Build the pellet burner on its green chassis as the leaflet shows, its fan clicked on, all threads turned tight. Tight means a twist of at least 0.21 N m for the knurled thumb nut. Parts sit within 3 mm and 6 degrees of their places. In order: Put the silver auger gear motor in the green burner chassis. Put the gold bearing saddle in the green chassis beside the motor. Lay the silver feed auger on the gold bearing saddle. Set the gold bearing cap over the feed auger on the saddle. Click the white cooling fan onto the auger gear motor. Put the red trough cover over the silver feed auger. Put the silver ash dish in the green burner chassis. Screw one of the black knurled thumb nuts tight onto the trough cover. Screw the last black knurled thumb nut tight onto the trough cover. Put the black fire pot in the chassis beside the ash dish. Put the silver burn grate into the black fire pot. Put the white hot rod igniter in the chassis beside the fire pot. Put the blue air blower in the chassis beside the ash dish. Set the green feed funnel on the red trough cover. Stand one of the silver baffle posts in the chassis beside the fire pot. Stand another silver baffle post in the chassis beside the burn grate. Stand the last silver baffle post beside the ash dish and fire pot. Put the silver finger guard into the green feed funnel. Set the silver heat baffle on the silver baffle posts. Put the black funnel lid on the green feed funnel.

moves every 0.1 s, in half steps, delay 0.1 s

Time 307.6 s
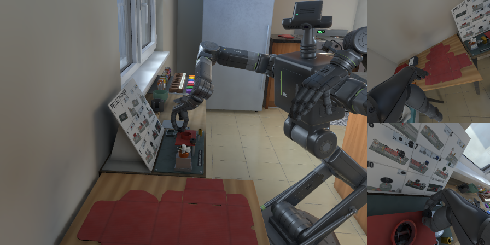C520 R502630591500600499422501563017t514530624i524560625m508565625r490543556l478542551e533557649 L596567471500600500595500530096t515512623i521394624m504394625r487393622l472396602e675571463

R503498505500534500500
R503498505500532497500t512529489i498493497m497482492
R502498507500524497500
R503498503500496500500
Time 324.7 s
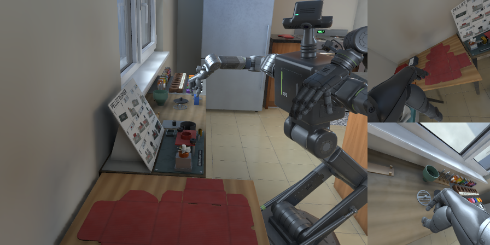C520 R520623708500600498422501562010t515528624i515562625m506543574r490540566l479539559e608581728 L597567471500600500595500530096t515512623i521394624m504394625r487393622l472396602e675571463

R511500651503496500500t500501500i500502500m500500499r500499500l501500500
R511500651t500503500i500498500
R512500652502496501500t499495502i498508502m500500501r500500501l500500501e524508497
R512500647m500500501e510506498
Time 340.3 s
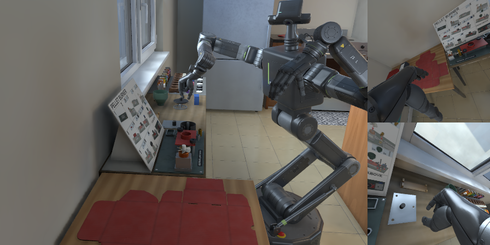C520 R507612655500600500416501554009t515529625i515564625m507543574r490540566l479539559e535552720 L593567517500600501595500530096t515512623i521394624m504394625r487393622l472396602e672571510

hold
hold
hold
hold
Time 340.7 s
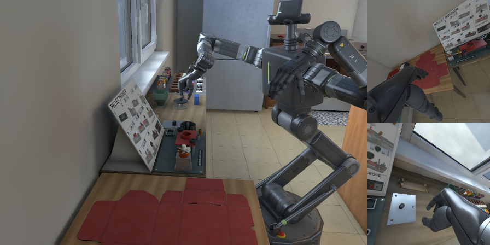C520 R507613656500600499416501554009t515529625i515564625m507543574r490540566l479539559e535552721 L592567518500600500596500530096t515512623i521394624m504394625r487393622l472396602e672571510

hold
hold
R494500532t500497500i500503500
R487502562
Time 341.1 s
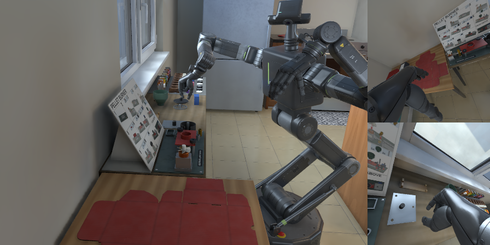C520 R507613656500600499416501554009t515529625i515564625m507543574r490540566l479539559e535552721 L593567518500600500595500530096t515512623i521394624m504394625r487393622l472396602e672571510

R480506598i500503500
R474506620e552514602
R471508636500502500500e567516612
R469506642e575522606
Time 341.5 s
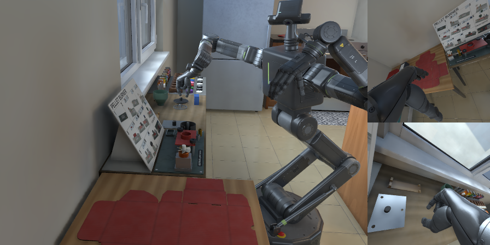C520 R504614672500600499416501554013t515527625i515567625m507543574r490540566l479539559e541554736 L592567518500600500595500530096t515512623i521394624m504394625r487393622l472396602e671571510

R469508644e582530598
R469508644502502501500e584532587
R466508647e587530580
R468508646
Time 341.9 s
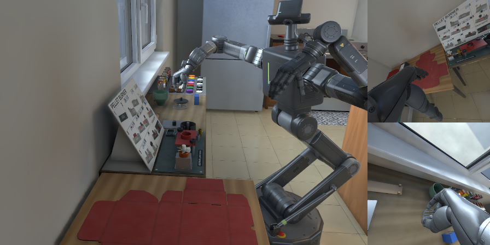C520 R498615700501600499417501555014t515527625i515567625m507543574r490540566l479539559e557559756 L593567518500600500595500530096t515512623i521394624m504394625r487393622l472396602e672571511

R468508643500502500500
R468508646500504500500
R468508643
R468508646502502501500
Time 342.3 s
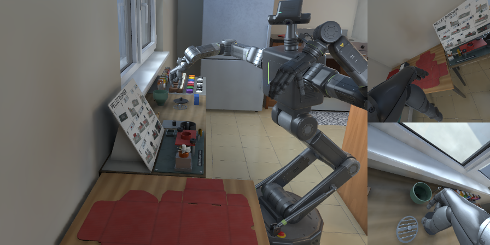C520 R490618733501600499418501557014t515527625i515567625m507543574r490540566l479539559e575567768 L593567518500600500595500530096t515512623i521394624m504394625r487393622l472396602e672571510

R468508643502502501500
R468508643
R466508642502502501500
R464510640
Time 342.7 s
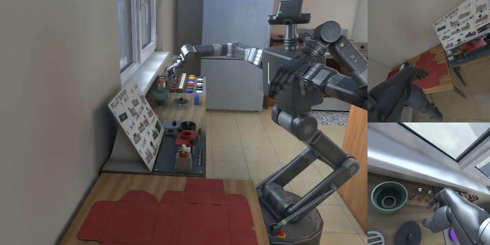C520 R485619758501600499418501558014t515527625i515567625m507543574r490540566l479539559e580568770 L593566518500600500595500530096t515512623i521394624m504394625r487393622l472396602e672571510

R458514630502502501500
R451516610
R445518577e441484474
R447520544
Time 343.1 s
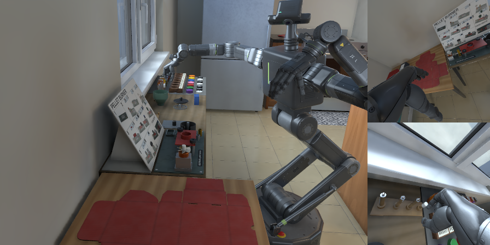C520 R476623786501600499419501559014t515527625i515567625m507543574r490540566l479539559e573567767 L593566518500600500595500530096t515512623i521394624m504394625r487393622l472396602e672571511

R463510516
R484504500
R495498496
hold
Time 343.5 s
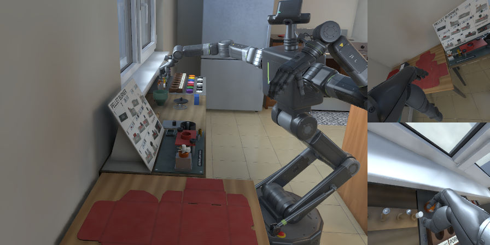C520 R471625790501600500419501559014t515527625i515567625m507543574r490540566l479539559e568566764 L592567518500600500595500530096t515512623i521394624m504394625r487393622l472396602e672571511

hold
hold
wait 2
R501498496
hold
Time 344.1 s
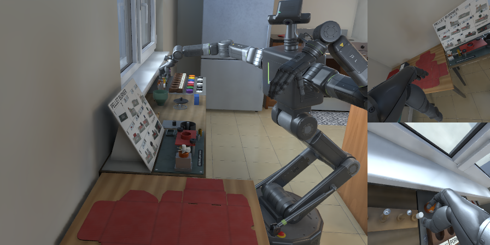C520 R470625790500600500419500559014t515527625i515567625m507543574r490540566l479539560e567566764 L593567518500600500595500530096t515512623i521394624m504394625r487393622l472396602e672571511

R501498496
hold
hold
hold
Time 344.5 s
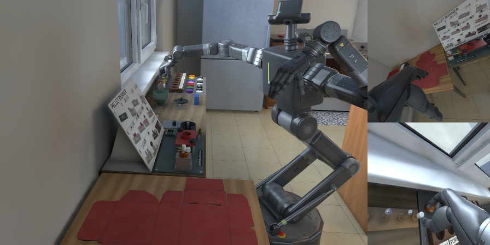C520 R470625790500600500419500558014t515527625i515567625m507543574r490540566l479539559e568566764 L593566518500600500595500530096t515512623i521394624m504394625r487393622l472396602e672570511

R500512494
R499524492
R499534492
R498532496
R501522498499502502500
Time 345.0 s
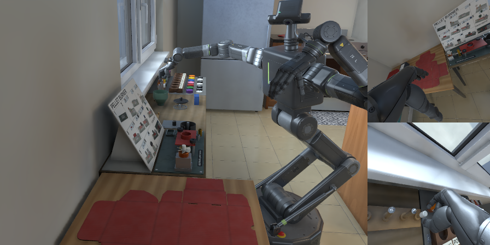C520 R470629788500600500419500558014t515527625i515567625m507543574r490540566l479539559e567567764 L593566518500600500595500530096t515512623i521394624m504394625r487393622l472396602e672570511

R500508500
hold
hold
hold
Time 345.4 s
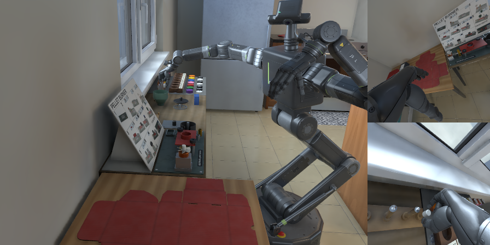C520 R470632788500600499419500559014t515527625i515567625m507543574r490540566l479539559e566568763 L593566518500600500595500530096t515512623i521394624m504394625r487393622l472396602e672570511

R501498498t500506500i500495500
R501500498
Rt500506500i500495500
Rt500505500i500495500
Rt500505500i500495500
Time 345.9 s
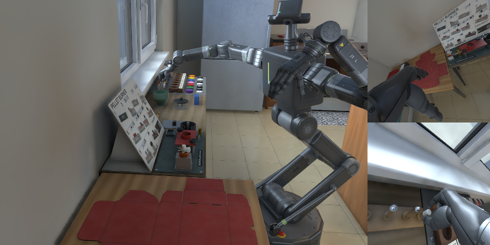C520 R470633788500600499419500559005t515533625i515562626m507543574r490540566l479539559e567568763 L593566518500600500595500530096t515512623i521394624m504394625r487393622l472396602e672571511

Rt500502499i500497499
Rt501507497i501493497m500500499r500500499l500500499
Rt501512496i502489496m500500497r500500497l501500497
Rt501513496i502488496
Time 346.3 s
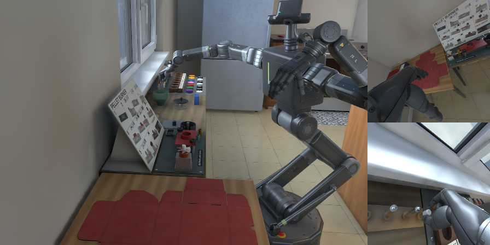C520 R470633788500600499419500559003t515534624i516560625m507544572r490540565l479539558e567568763 L593567518500600500595500530096t515512623i521394624m504394625r487393622l472396602e672571511

Rm500500497r500500497l501501497
Rm500500497r500500497
Rm500500497r500500497l500500498
R501496498m500500497r500500497l500500498
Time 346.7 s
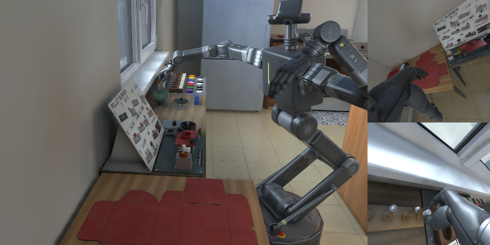C520 R470633788500600499419500559002t515534624i516560625m507544569r490540561l479540555e567568763 L593566518500600500595500530096t515512623i521394624m504394625r487393622l472396602e672571511

R501492498
R504474498t502512496m500500497r500501497l500501498
R508452496
R527434481m500500497l500501498
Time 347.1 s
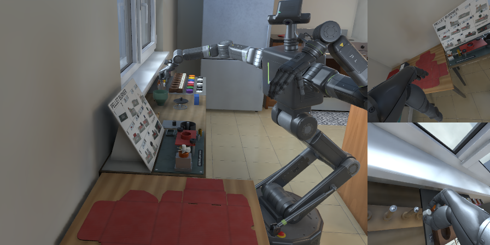C520 R471628788500600499419500559002t515534624i516560625m507544565r490541558l479540553e568567764 L592567518500600500595500530096t515512623i521394624m504394625r487393622l472396602e672571511

R545426462m500501498r499501499
R554434436501502498500
R552450411
R542474392500504500500m500500499r500502499l500501499
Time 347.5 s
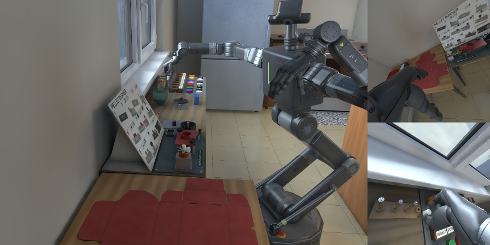C520 R480616777500600500420500560003t515534624i516560625m507545563r490541557l478541551e579568770 L593566518500600500595500530096t515512623i521394624m504394625r487393622l472396602e672570511

R539490383
R535498382498504499500
R533500381
R531500380500502497500
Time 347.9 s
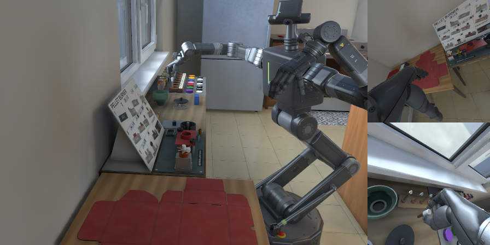C520 R487615755499600500421499562003t515534624i516560625m507545562r490543556l478542550e580568770 L593566518500600500595500530096t515512623i521394624m504394625r487393622l472396602e672570511

R533502381500504497500
R532500383e462482483 Le498500499
R532500383498504499500e453480478
R532498385500504500500e447476473
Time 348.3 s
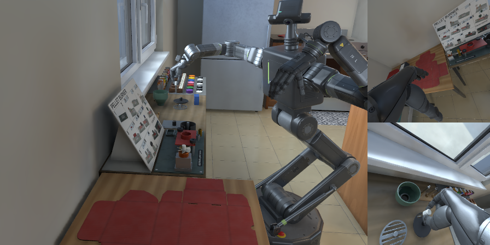C520 R493615731499600500423499564003t515534624i516560625m507545562r490543556l478542550e573565767 L593566518500600500595500530096t515512623i521394624m504394625r487393622l472396602e671571510

R533500384498504499500e440478462
R532498385498504499500e435472456
R533498384498504499500
R532498385501504498500
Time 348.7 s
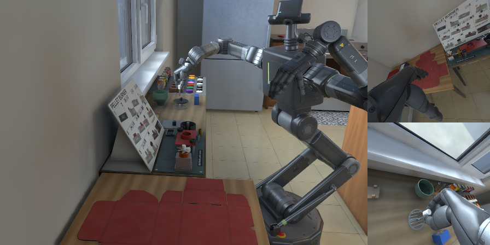C520 R499615711499600500425500566003t515534624i516560625m507545562r490543556l478542550e565562762 L593566518500600500595500530096t515512623i521394624m504394625r487393622l472396602e671571510

R532500385500504497500
R532500385498504499500e425474415
R532500385498504499500e430472412
R532498385500504500500
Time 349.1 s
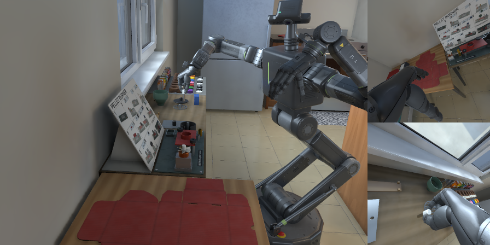C520 R505615689500600500427500568003t515534624i516560625m507545562r490543556l478542550e550557748 L593567518500600500595500530096t515512623i521394624m504394625r487393622l472396602e671571510

R532498385500504500500e439474396
R535498385498504499500e449456381
R533498387498504499500e459446376 Le503500500
R532498388500504500500e470450372
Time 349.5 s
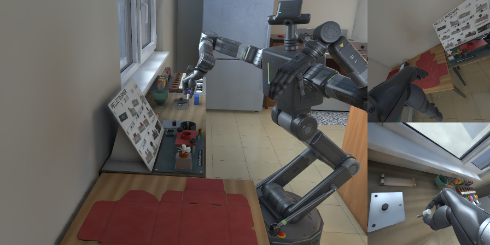C520 R512615665500600500429500570003t515534624i516560625m507545562r490543556l478542550e537551727 L592567518500600500595500530096t515512623i521394624m504394625r487393622l472396602e671571510

R533498387500504500500e482460369
R533498387e490472370
R533498387498504499500e501472372
R531496387e510478374
